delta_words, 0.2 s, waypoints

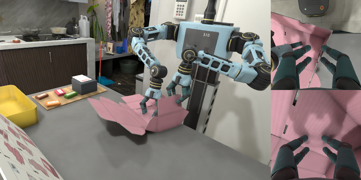R 115 490 828, -11 97 -22, 91 1 -41, 33, tips 19 -27 131, 19 22 129, -19 27 131, -19 -26 131. L 228 374 783, -8 100 4, 71 8 -70, 25, tips 19 21 131, 19 -20 131, -19 -20 131, -19 21 131. Base. Camera 1334, 3 40 91, 100 -8 0

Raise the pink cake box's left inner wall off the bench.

R right 1 down 5 away 1 tipaway 0 open 4t500501500i500504501r500499500 L left 1 away 1 tipaway 0 close 3t499497499m500500500r500496499 B500500500
